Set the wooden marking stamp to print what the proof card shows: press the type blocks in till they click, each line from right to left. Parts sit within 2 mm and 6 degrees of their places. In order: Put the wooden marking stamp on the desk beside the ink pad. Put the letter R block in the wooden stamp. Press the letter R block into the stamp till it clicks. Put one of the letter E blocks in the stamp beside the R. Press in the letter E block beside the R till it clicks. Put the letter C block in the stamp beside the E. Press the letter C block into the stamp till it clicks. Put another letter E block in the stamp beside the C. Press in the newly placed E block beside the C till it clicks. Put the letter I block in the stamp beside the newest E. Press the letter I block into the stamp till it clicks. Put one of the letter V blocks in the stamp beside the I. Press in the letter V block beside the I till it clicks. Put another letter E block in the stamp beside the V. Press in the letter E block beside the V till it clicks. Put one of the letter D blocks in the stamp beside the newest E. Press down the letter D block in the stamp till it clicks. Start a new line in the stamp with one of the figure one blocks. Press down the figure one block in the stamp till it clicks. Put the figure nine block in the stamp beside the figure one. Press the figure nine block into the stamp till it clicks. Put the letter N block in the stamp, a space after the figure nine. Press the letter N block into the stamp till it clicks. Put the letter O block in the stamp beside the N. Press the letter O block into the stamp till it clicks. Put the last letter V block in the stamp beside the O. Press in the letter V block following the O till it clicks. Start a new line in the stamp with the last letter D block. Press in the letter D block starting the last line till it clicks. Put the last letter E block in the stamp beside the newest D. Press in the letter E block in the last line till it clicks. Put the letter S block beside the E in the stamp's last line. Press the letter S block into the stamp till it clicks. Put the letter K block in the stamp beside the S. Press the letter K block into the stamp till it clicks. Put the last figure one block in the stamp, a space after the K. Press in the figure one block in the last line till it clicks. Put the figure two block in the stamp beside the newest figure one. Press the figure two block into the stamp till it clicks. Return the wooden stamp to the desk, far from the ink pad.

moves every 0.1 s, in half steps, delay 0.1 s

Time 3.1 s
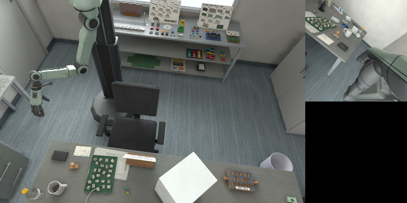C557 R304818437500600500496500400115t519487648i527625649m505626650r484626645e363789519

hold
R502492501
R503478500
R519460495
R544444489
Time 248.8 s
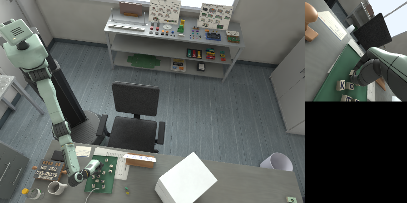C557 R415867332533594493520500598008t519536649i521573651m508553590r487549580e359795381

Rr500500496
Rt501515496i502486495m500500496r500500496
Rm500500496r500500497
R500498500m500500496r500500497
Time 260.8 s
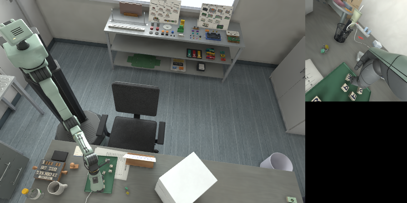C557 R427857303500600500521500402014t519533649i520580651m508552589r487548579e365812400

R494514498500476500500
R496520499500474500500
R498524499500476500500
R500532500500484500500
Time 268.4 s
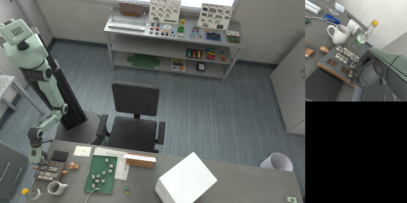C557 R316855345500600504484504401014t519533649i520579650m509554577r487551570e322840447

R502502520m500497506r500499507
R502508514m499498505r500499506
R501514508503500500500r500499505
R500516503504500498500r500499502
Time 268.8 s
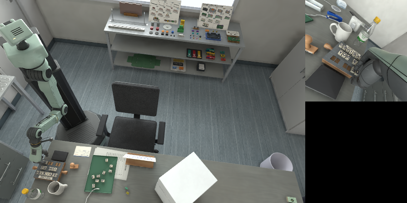C557 R316857349501600509484509402013t519533649i521579650m508550586r487549578e322841447

R500516500506500499500m500501502
R500516503
R501516506m500501502
Ri499502500m500501502
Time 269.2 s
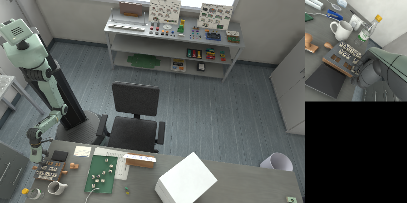C557 R316857348502599510484511402013t519533649i521578650m508551588r487548579e322840447

hold
Rm500501501
R500514503
R500506503503500500500i499502501
R502494501500500500500
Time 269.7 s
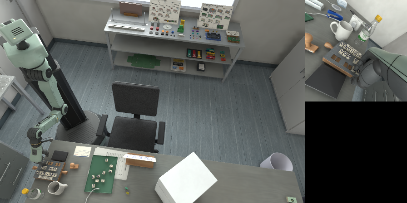C557 R316857349502599510484510402014t519533649i520579650m508552590r487548579e322841447

R500482500
R505472497
R526464487500498500500i500499500
R553460476499496502500
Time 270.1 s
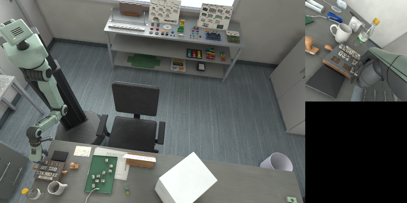C557 R319852348502600510485510402015t519533649i520581650m508552590r487548579e322840443

R577468462497494500500
R596478454497492500500i500499500
R604486450497490500500
R604492450496490499500
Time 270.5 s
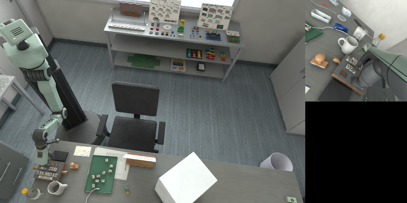C557 R338846338500600508490508401014t519533649i520580650m508552590r487548579e327838432

R604498450496492499500
R604500450496492499500
R604502450496490499500
R604504450497490497500
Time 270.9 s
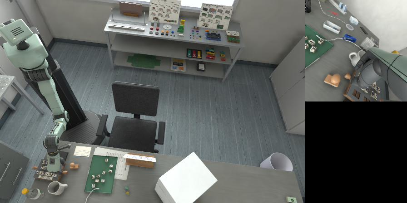C557 R361846327499600506497506400014t519533649i520580650m508552590r487548579e335834422

R603508449497492497500
R604510450494492498500
R604512450494490498500
R601514450494490498500
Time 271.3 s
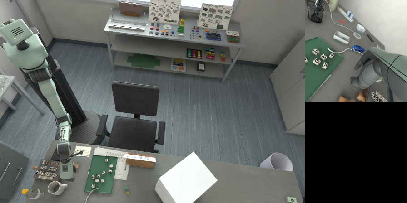C557 R384848316499600504504504400014t519533649i520580650m508552590r487548579e345828413

R598518451496492499500
R593522454496492499500
R577524462494494498500
R557526471495496496500
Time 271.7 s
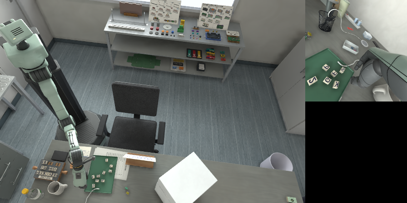C557 R405852306499600501510501400014t519533649i520580650m508552590r487548579e355821405

R535522482
R516518490498498499500
R504512495
hold
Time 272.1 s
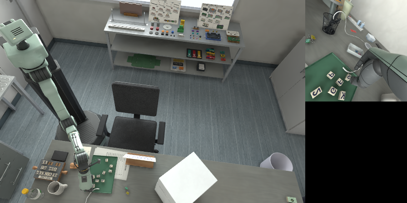C557 R410856304499600500511501401014t519533649i520580650m508552590r487548579e357819404

hold
hold
hold
R499512502
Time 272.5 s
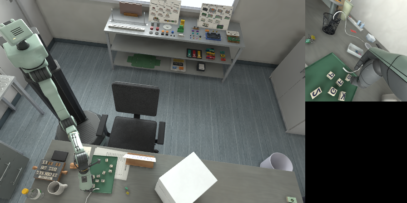C557 R410856304500600500511500401014t519533649i520580650m508552590r487548579e357819404

R497524503
R499540502
R499548502498500499500
R499540502
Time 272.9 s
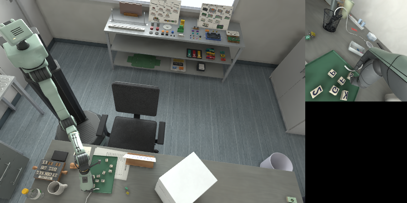C557 R410864304500600500511500401014t519533649i520580650m508552590r487548579e356820405

R500524500
R500510500
hold
hold
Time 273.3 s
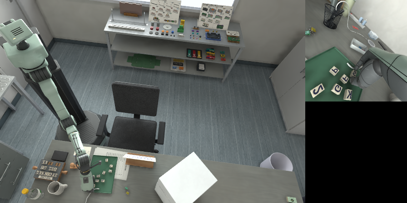C557 R409868304500600500511500401014t519533649i520580650m508552590r487548579e356821406

Rt500502500i500497500
Rt501505500i501494500
Ri501493500
Rt500504500i501493500
Rt500501499i500497499
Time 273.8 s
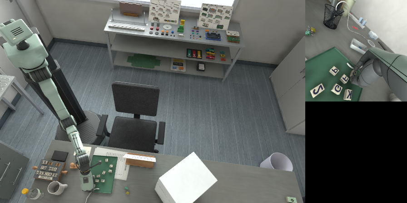C557 R409867304500600500511500401008t520536649i521575651m508552590r487548579e356821406

Rt501507498i501493497m500500498r500500499
Rt501512497i502489496m500499496r500500496
Rt501514496i502488496
Rm500500496r500500496
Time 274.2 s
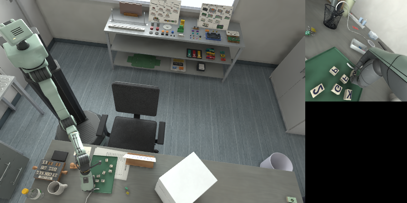C557 R409867304500600500511500401007t520537648i521573650m508552587r487548577e356821406

Rm500500496r500500497
R500498500m500500496r500500497
R500486500m500500496r500501497
R497468500
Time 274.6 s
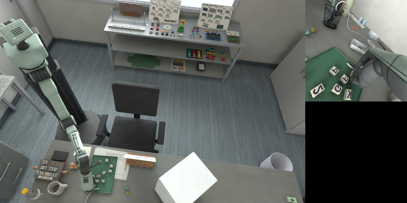C557 R409867304500600500511500401006t519537648i521573650m508552582r487548573e356821406

R488440506500502500500t502512497m500500496r500501497
R472418513500504500500
R446412523500504500500m500501497r500501497
R422418533502506501500
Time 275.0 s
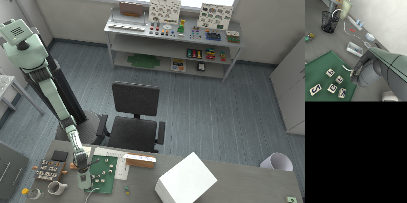C557 R405853306501600499509499400006t520537648i521573650m508552578r487550570e353822407

R406432540502508501500
R398444544502510501500m500501499r500501499
R393460547503510503500
R387472548503510503500
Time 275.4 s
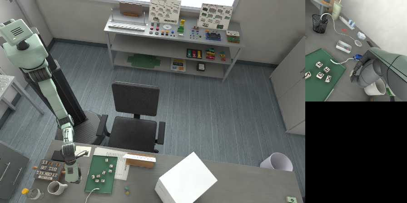C557 R385838315501600498503498400007t520537648i521573650m508554576r487551568e345828412

R384484548503510500500
R383494550503510500500
R383504550503510503500
R386512549503510503500
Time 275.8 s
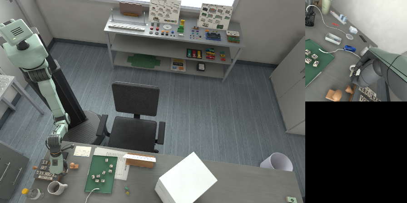C557 R360835326502600499496499400007t520537648i521573650m508554576r487551567e334834421

R386522549502510501500
R389532549502510501500
R394546546502510501500
R406556540500510503500
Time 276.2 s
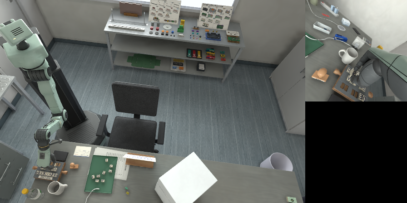C557 R338840335501600499490499401007t520537648i521573650m508554576r487551567e327837431

R428562532500508503500
R451560522
R474546510502502501500
R489530504
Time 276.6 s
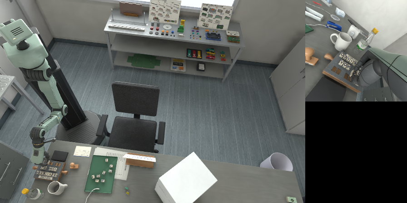C557 R321854342501600500484500401007t520537648i521573650m508554576r487551567e323841447

R497514500
hold
hold
R502500501
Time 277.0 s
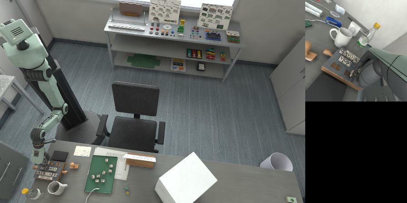C557 R321856343500600500484500401007t520537648i521573650m508554576r487551567e323841448

hold
hold
R500500500
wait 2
R500504497
R498510496500498500500
R500514497
R500516500
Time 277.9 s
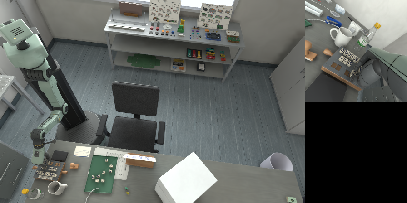C557 R320858342500600500485500401007t520537648i521573650m508554576r487551567e323841449

R500512500
R500508500
hold
hold
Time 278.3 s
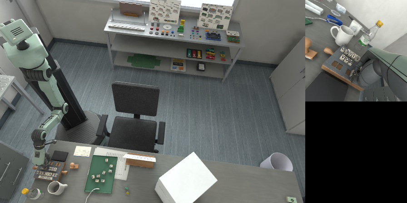C557 R320860342500600500485500401007t520537648i521573650m508554576r487551567e323841450

hold
R500500500t501507499i501494499
R500502500t500499500i500499500
R500500503i500501500
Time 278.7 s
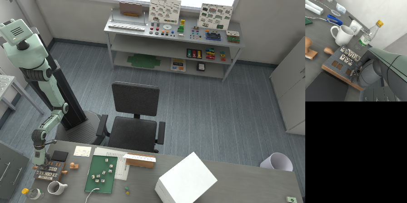C557 R320860342500600500485500401008t520536649i521573650m508554576r487551567e323841450

hold
R500498503t500500499i500501500
R500496503t500499500i500501500
R500488503t500497500i499502499
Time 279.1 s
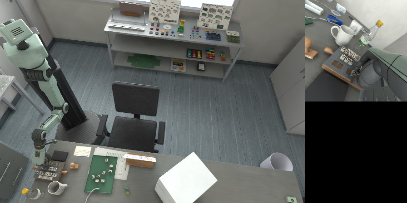C557 R321860343500600500485500401010t520535648i521575650m508554576r487551567e323841450

R502482501t500498500i499502499
R502478501503500500500t500499500
R501482506508500499500i500502500m500501504r500498505
R502488514511500499500i500502501m500498508r500499506
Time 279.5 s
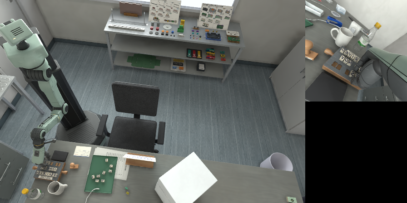C557 R321856344501600503485503401014t519533648i521578649m508554577r487551568e323840447

R504496521514500498500m500499505r500499508
R502504520m500499507r500499507
R502510514506500499500m500500507r500499506
R501514508
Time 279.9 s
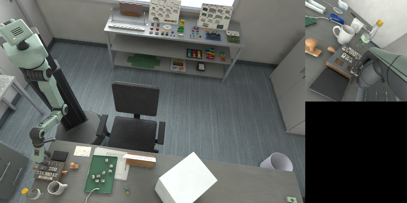C557 R321857348501600509484510402014t519533648i521579650m508552586r487549578e323840447

R500514503503500500500
R500516503504500501500
R500518503i499501500
R499520504506500499500i499501500
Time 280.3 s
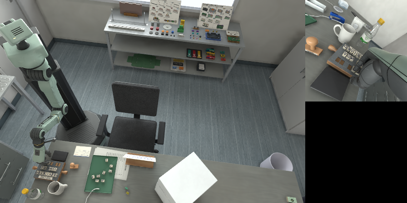C557 R321857348501600510484510402013t519533648i521578650m508553589r487549579e323840447

R501518506
Ri499502501
hold
R501516506
R500508503503500500500
R500496503500500500500
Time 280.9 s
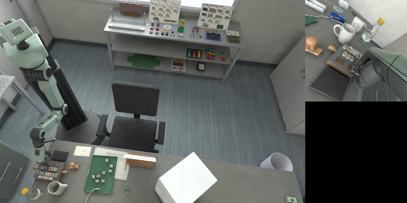C557 R321857348502600510484510402013t519533648i520579650m508553589r487549579e323840447

R502482501
R504466498502498501500
R522444492500496500500i500499499
R545428485499492502500
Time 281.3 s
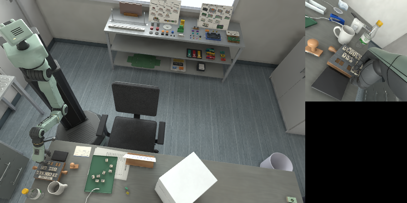C557 R322852348501600510485510402014t519533648i520580651m508553589r487549579e323840443

R574430475499488502500
R596442467497484500500
R610458462498482499500
R615472462498480499500
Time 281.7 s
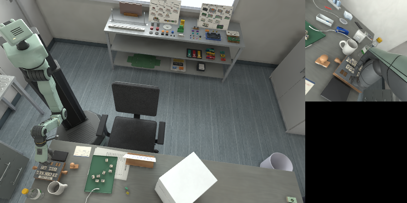C557 R340838342500600507495507400013t519533648i520579650m508553589r487549579e328837428

R617486460496480499500
R618496459494480498500
R618506461495480496500
R618514461495480496500
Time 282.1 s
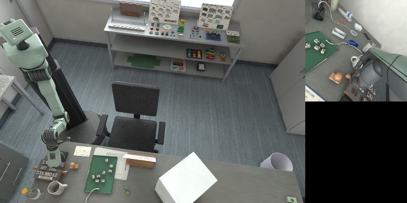C557 R365835333499600505510505401013t519533648i520579650m508553589r487549579e338832420

R617526460494480498500
R613536462494480498500
R606548464495482496500
R596556467495484496500
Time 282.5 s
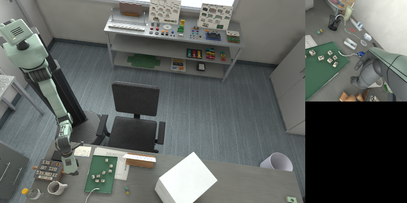C557 R391841325498600502525503403013t519533648i520579650m508553589r487549579e346829415

R575562473495486496500
R551562482497490497500
R527548488
R509532495497498497500
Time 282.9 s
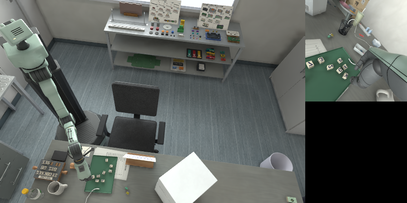C557 R406854320499600501534501406013t519533648i520579650m508553589r487549579e350827414

R500518500
hold
hold
hold
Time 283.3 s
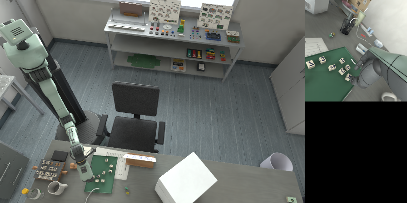C557 R407856319500600500534500406013t519533648i520579650m508553589r487549579e349828415

hold
R500512500
R500524500
R500538500
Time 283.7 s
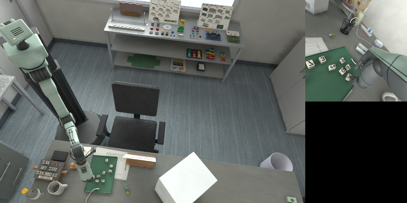C557 R407859319500600500534500406013t519533648i520579650m508553589r487549579e349828416

R499546502
R499540502
R500524500
R500510500
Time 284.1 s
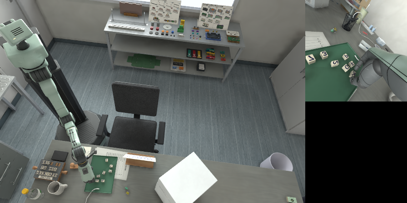C557 R406867319500600500534500406013t519533648i520579650m508553589r487549579e348829417

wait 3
Rt500502500i500498500
Rt500504500i500497500
hold
Rt500503500i500497500
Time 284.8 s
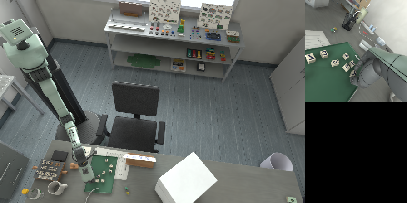C557 R406867319500600500534500406010t520536648i521577650m508553589r487549579e348830418

Rt500503500i500497500
Rt500499500i500501500
Rt500503499i500496499m500500499r500500499
Rt501508498i502491498m500499496r500500496
Rt501512497i502489497
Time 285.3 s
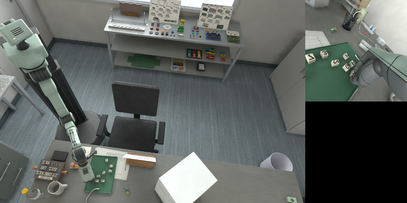C557 R406867319500600500534500406008t520537648i521575650m508553589r487549579e348830418

Rm500500496r500500496
Rt501512497i501489497m500500496r500500497
Rm500500496r500500497
R500492500m500500496r500500497
